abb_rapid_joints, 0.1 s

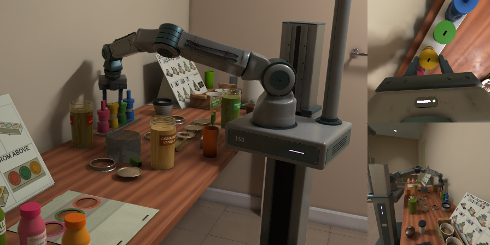R joints 58 71 -58 61 52 64 23, 127 -693 113, -12 -14 -98, -77 64 0, 51. Torso joints 555. Base. Camera 1465 585 569, -79 -54 -28, -57 82 3
MoveAbsJ [57.6,70.9,-57.9,60.8,52.1,63.9,23.3], vmax, fine, tool0;
g_MoveTo 50.7;
Set_torso [555.1];
Set_base [0.0,0.0,0.0];

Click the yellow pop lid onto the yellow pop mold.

MoveAbsJ [57.7,71.0,-58.0,60.7,52.1,64.0,23.3], vmax, fine, tool0;
g_MoveTo 40.8;
